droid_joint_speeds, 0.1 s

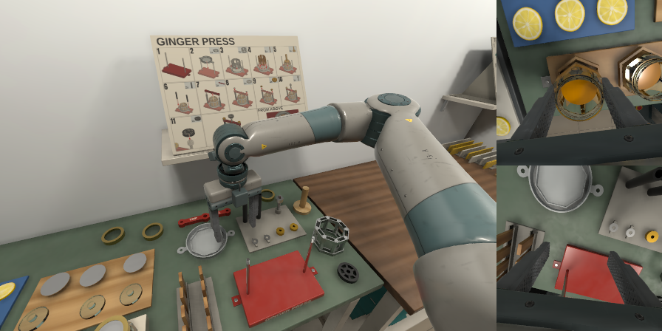R joints 103 34 -98 120 -82 84 -104, 502 -121 158, 0 0 -100, 15 -99 0, 93. L joints 93 97 -99 118 87 -85 21, 380 582 74, 0 0 -100, 1 -100 0, 68. Torso joints 706. Base. Head -20 32. Camera 139 -28 603, 79 -28 -54, -34 -94 0

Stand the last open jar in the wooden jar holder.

[0.00, 0.00, 0.00, 0.00, 0.00, 0.00, 0.00, 0.27, -0.03, -0.01, -0.03, 0.00, -0.02, 0.06, 0.00, 0.53, 0.000, 0.000, 0.000, 0.00, 0.00, 0.00]
